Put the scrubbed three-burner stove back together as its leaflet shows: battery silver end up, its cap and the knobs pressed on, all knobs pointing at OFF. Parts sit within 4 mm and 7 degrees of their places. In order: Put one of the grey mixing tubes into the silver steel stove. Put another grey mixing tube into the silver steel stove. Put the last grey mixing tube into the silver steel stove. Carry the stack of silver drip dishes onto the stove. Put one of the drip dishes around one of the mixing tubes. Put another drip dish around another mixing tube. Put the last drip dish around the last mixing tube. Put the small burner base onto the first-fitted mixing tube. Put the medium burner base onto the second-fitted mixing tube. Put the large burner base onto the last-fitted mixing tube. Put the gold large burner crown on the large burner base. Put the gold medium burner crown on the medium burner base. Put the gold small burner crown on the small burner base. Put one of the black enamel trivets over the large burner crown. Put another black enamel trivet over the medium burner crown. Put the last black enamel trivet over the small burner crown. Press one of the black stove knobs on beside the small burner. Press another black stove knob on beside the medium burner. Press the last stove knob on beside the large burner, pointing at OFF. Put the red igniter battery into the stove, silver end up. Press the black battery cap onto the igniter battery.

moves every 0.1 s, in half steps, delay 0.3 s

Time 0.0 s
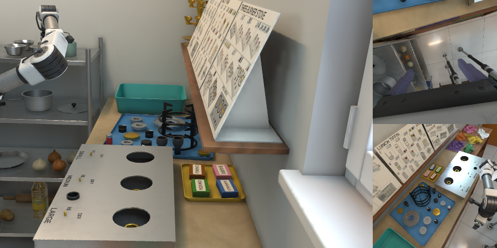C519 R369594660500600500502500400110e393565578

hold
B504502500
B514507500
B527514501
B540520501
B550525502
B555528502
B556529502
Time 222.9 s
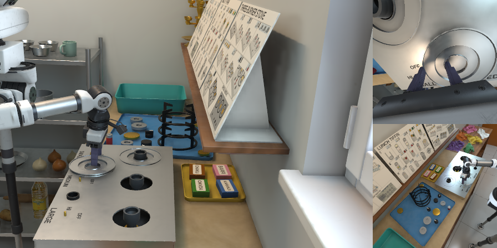C519 R430646569490598515496515401049e356597519

R495528503509502506500
R495520503507502506500
R495514503
hold
R497512503
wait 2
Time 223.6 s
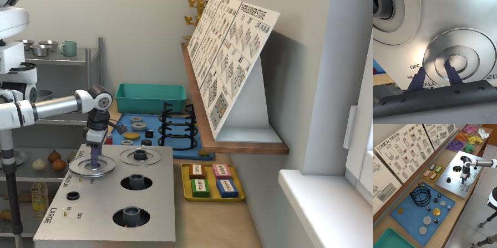C519 R430646569490598515496515401049e356597519

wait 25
R495512503
hold
hold
hold
hold
hold
hold
hold
R495518503507500506500
R495524503509500506500e500510500
R495530505e498514500
R495536505
R495540505511502507500
R495542505
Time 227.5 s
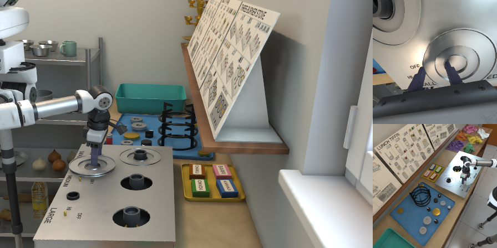C519 R430646569489598515496515401049e357596519

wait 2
R495536505
R495528505509502504500
R495520503507500504500
R495514503
hold
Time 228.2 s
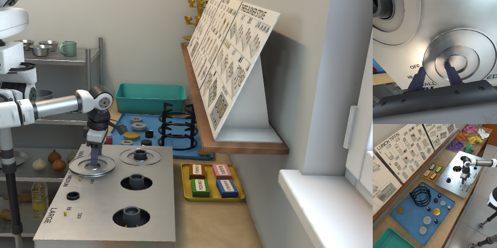C519 R430646569489598516496515401049e357596519

R495512503
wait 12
R497512503505502505500
hold
hold
hold
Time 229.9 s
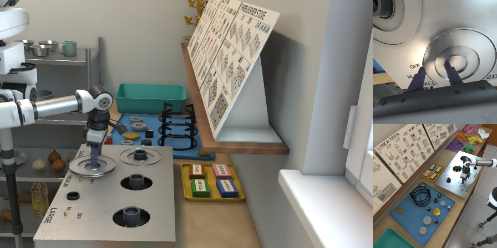C519 R430646569489598516496515401049e356596519

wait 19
R496510501503500505500
R494508501501500504500
R494506501
R494504501
hold
hold
hold
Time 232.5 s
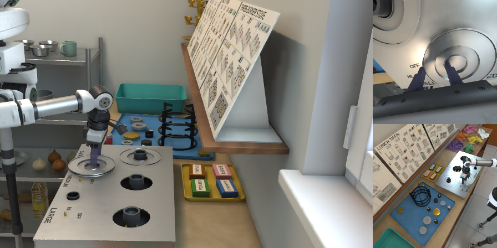C519 R430646569488598515496515401049e356595519

R498504500501500502511
hold
hold
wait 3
R500488500500500500500
R500466502499496498500
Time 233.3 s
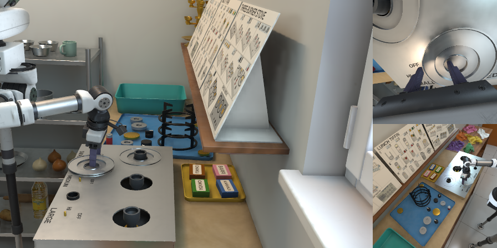C519 R429646569487598516496515401060e356595519

R496456501496488493500
R492466500495476488500
R488478497494470484500
R486484499495470485500
R488488499496478489500
